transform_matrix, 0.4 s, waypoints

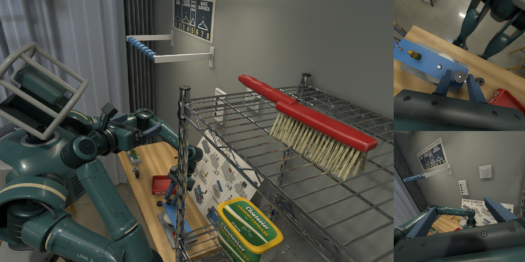R 325 -84 500, 63 77 -7, 77 -63 0, 110. L 428 51 82, -46 -27 -85, -48 88 -1, 36. Base. Camera 332 -787 850, 19 86 -47, 98 -19 5
right matrix: 0.045 0.774 0.632 0.325 0.054 -0.633 0.772 -0.084 0.998 0.000 -0.070 0.500; gripper: 0.110
left matrix: -0.747 -0.482 -0.459 0.428 -0.402 0.876 -0.266 0.051 0.530 -0.014 -0.848 0.082; gripper: 0.036
base: 0.000 0.000 0.000

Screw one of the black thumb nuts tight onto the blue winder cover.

right matrix: 0.045 0.774 0.632 0.325 0.054 -0.633 0.772 -0.084 0.998 -0.001 -0.070 0.500
left matrix: -0.559 -0.794 -0.238 0.429 -0.728 0.608 -0.316 0.050 0.395 -0.004 -0.918 0.083
